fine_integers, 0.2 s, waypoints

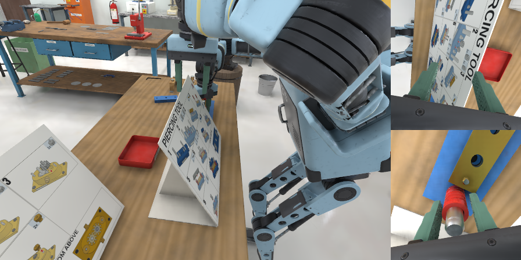R 414 -123 910, -1 0 -100, -76 -64 0, 42. L 426 217 1161, -1 0 -100, 100 1 -1, 54. Base. Camera 363 732 1380, 8 -83 -56, -99 -12 5
41359,-12272,90986,28462,-13237,-77,4206,42552,21726,116091,-22082,-22265,136,5370,0,0,0

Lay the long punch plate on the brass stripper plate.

41453,-12290,93185,28473,-13243,-8,4206,43084,23763,115690,-22082,-22265,134,6670,10,-1,0
